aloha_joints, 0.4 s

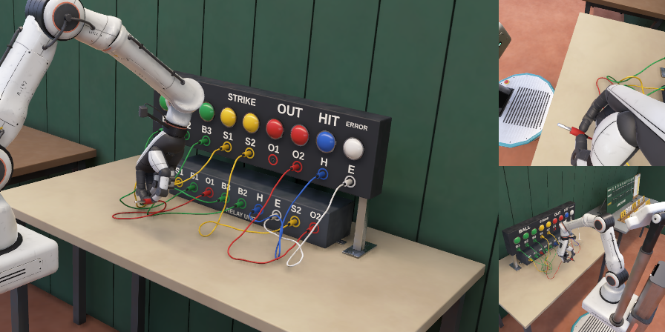R joints 11 24 102 -14 79 -106, 494 -90 109, -38 -41 -83, 19 84 -51, 0, tips 24 51 154, 26 77 156, 9 64 88, -14 61 79, -31 60 72. Torso joints 523. Base. Camera -699 -1235 755, 78 55 -30, 60 -80 7
[0.195, 0.424, 1.780, -0.242, 1.377, -1.848, 0.00, 0.024, 0.051, 0.154, 0.026, 0.077, 0.156, 0.009, 0.064, 0.088, -0.014, 0.061, 0.079, -0.031, 0.060, 0.072, 0.523, 0.000, 0.000, 0.000]

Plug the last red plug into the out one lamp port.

[0.192, 0.415, 1.775, -0.265, 1.358, -1.753, 0.00, 0.027, 0.061, 0.150, 0.028, 0.069, 0.152, 0.009, 0.065, 0.087, -0.015, 0.062, 0.078, -0.031, 0.060, 0.071, 0.523, 0.000, 0.000, 0.000]
